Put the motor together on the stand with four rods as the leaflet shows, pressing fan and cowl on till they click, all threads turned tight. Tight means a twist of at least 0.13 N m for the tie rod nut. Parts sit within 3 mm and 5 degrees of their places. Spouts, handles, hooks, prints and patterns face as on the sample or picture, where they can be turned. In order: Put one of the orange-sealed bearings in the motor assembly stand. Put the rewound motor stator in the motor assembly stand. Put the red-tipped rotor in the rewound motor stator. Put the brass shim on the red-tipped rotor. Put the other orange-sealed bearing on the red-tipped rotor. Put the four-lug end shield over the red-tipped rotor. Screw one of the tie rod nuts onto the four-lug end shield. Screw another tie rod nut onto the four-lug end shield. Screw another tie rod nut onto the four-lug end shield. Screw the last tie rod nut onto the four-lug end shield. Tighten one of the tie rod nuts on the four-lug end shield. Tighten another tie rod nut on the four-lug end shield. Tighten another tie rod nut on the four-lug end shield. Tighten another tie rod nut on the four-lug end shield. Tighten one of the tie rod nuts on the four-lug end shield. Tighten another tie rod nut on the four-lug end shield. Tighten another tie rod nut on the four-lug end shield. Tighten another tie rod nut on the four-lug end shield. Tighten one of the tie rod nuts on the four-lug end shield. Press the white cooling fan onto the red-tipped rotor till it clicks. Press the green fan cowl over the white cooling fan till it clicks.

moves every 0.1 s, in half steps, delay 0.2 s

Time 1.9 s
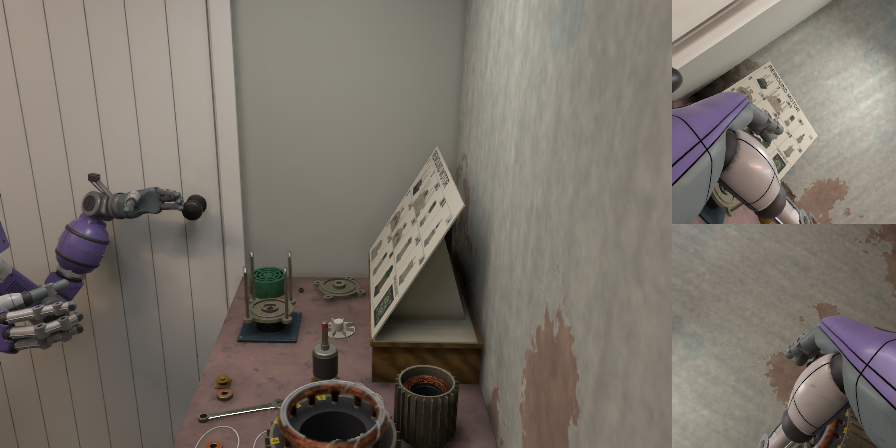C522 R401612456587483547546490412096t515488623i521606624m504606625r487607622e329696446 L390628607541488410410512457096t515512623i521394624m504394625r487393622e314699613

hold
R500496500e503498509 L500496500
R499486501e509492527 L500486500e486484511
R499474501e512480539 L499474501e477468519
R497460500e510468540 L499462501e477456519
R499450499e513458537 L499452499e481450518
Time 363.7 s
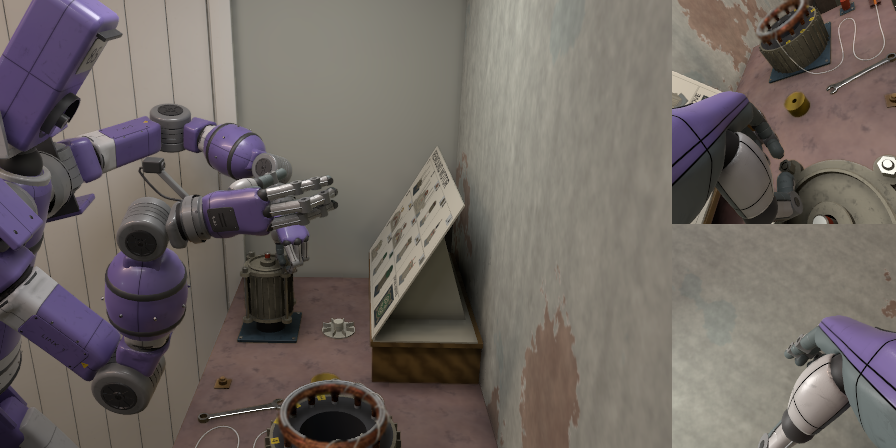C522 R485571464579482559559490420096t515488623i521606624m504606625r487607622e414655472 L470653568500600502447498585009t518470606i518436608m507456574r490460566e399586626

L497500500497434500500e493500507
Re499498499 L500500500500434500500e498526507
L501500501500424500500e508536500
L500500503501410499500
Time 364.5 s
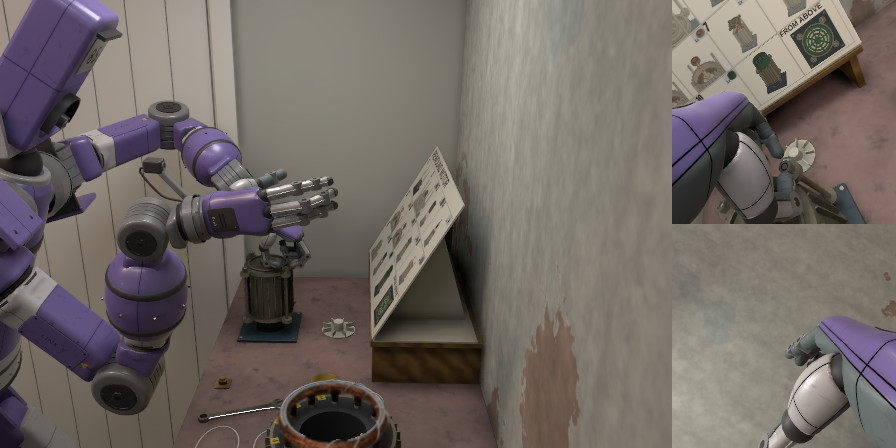C522 R485572464579482559559490419096t515488623i521606624m504606625r487607622e414655471 L470653569500600500401500489009t518470606i518436608m507456574r490460566e401586625

L497500500503388500500e571490421
L497502500501392501500
L497500497501390501500e556496419
L497502497501392501500e546478418
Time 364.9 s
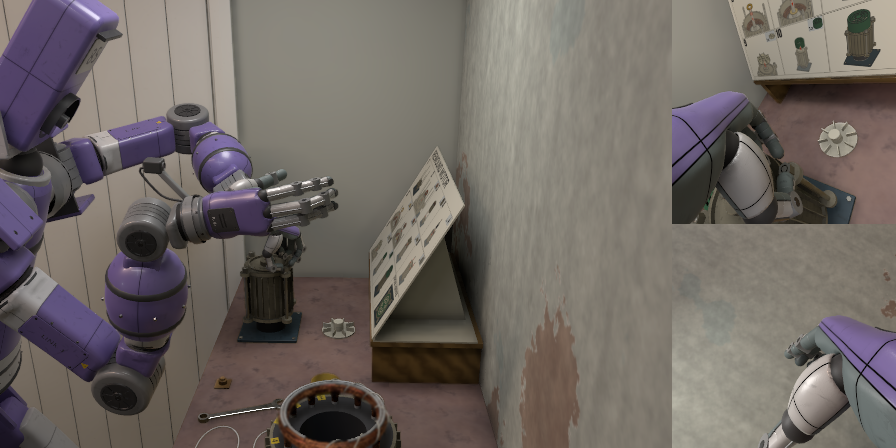C522 R485572464579483559558490419096t515488623i521606624m504606625r487607622e414655471 L469653569501600500439500421009t518470606i518436608m507456574r490460566e415585611

L497500497501398501500e534470426
L499498499500422500500e521476447
L499500499500446500500
L500498500500474500500
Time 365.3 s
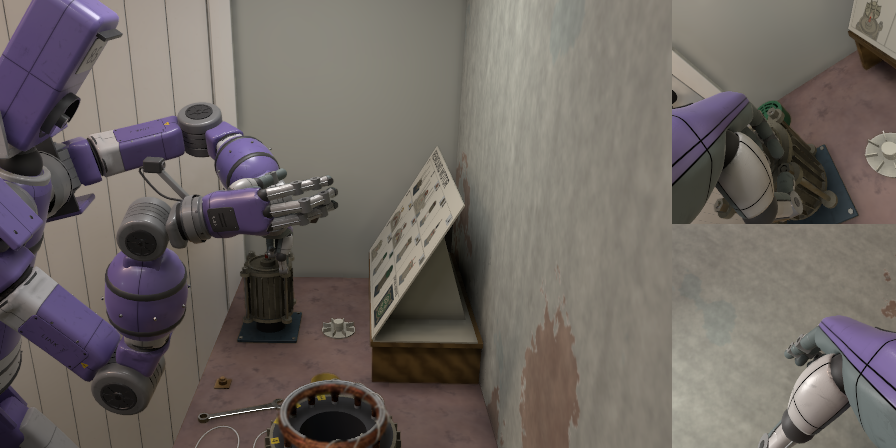C522 R485572464579482559558490419096t515488623i521606624m504606625r487607622e414655471 L469653568500600500513500401009t518470606i518436608m507456574r490460566e425582595

hold
L500500500
hold
L500502500500500500500t500496500i501504500
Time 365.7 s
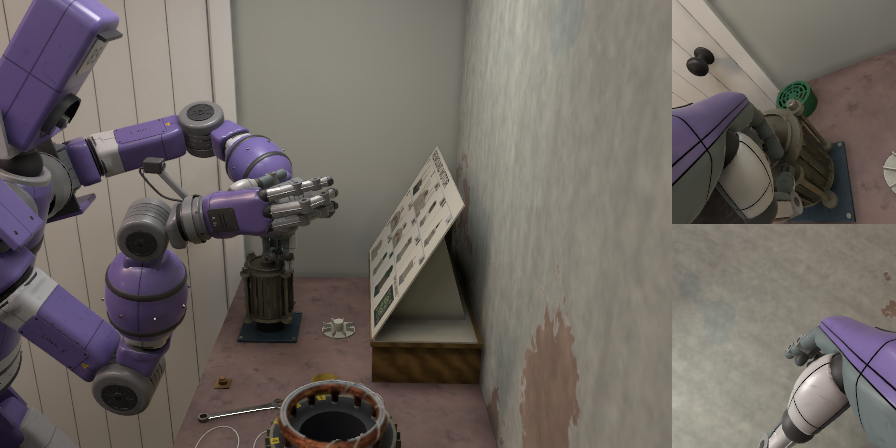C522 R485572464579482559559490420096t515488623i521606624m504606625r487607622e414655471 L469652568500600500537500407009t518470606i518436608m507456574r490460566e427581591

Lt500495500
L500502500i501505500
L500502500t500501500i500505500
L500504500t500503500i500505500
L501504501i500505500
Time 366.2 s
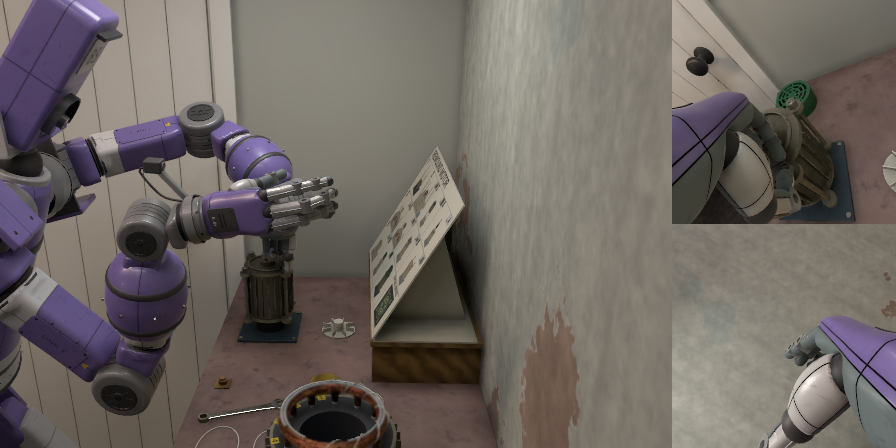C522 R485572464579482559559490419096t515488623i521606624m504606625r487607622e414655471 L469653568500600500537500407003t518467606i519441608m507456574r490460566e427581591

L500504500500508500500t500500499i500501500
L500502500500530500500t500496498i500502498m500500499r500500499e494488508
L501500501500556500500t500492497i501505496m500500497r500500497
L501500501500582500500i501507496e478476535
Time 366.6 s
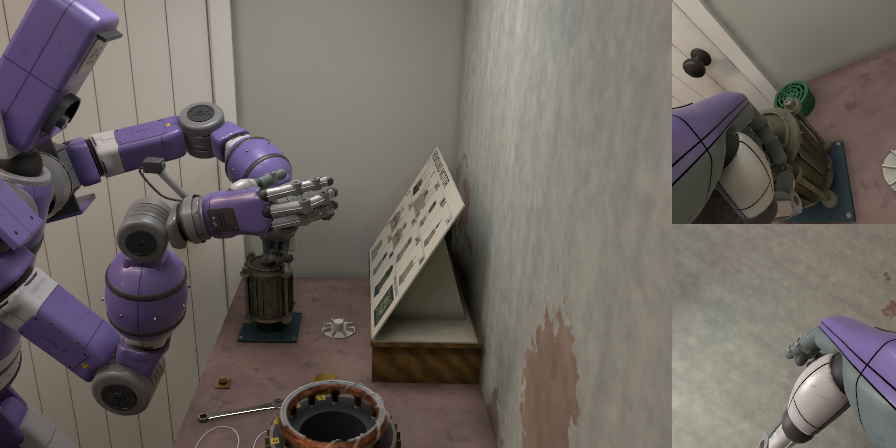C522 R485572464579483559559490420096t515488623i521606624m504606625r487607622e414655471 L469654568500600501532500405004t518469606i519444608m507456574r490460566e427581591

L503500503500600500500t501493497i502508496m500500497r500500497
L503500503500606500500m500500497r500500497e460476557
L503500503500608500500m500500497
L504500502500608500500m500500497r500500497
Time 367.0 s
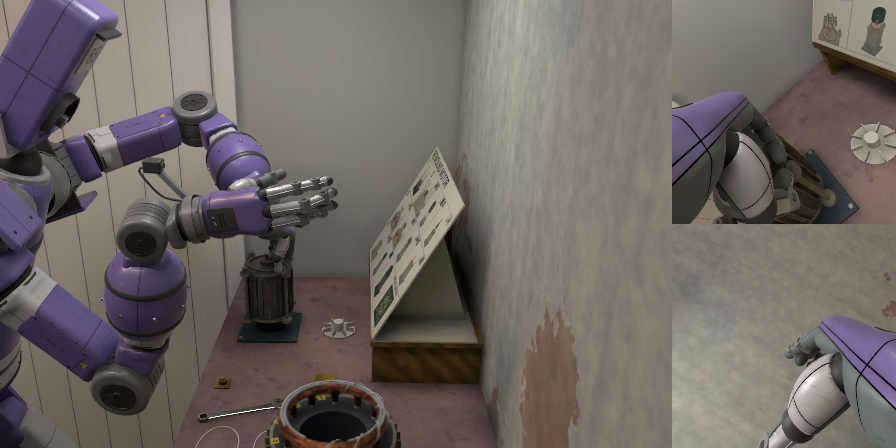C522 R485572464579482559559490420096t515488623i521606624m504606625r487607622e414655471 L469653568500600500470500405001t517466606i519443608m507456570r490460562e422577598

L503502500500608500500e434516585
L503502500500608500500m500500497r500499497
L503500500501606501500e430538575
L503500500501600501500t501494497m500500497r500499498
